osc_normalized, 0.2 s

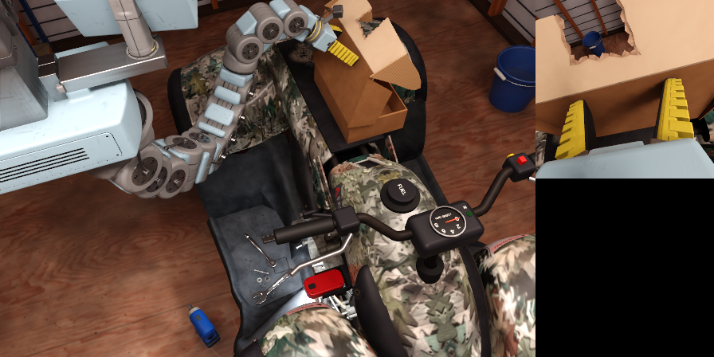R 733 319 1080, 75 -1 -66, -1 -100 0, 92. Camera 266 -609 1951, 12 55 -83, 95 -30 -6

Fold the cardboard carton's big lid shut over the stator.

[0.182, 0.000, -0.165, -0.006, 0.180, -0.001, -1.00]
